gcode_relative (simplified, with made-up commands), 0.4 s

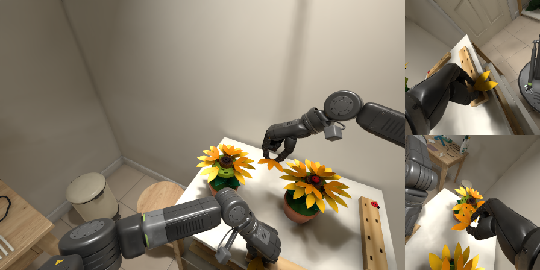R 395 -336 1051, -7 11 -99, 68 73 4, 2, tips 15 34 124, 16 58 125, 6 44 72, -10 41 64, -21 39 58. L 223 -243 841, 5 -6 -100, 66 75 -2, 4, tips 15 -33 124, 16 -60 125, 7 -44 72, -10 -41 64, -21 -39 57. Base. Head -16 39. Camera 76 -28 1465, 74 -21 -64, -28 -96 0

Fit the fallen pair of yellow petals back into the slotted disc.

T1 G91 G1 X0.0 Y0.0 Z0.0 A0.0 B0.0 C0.0 S0.2
T2 G91 G1 X0.0 Y0.0 Z0.0 A0.0 B0.0 C0.0 S7.3
T2 M100 (thumb) -0.2 1.1 0.0
T2 M100 (index) -0.9 -1.3 -0.1
T2 M100 (middle) 0.1 -0.2 1.4
T2 M100 (ring) 0.1 0.1 1.5
T2 M100 (little) -0.2 0.0 2.2
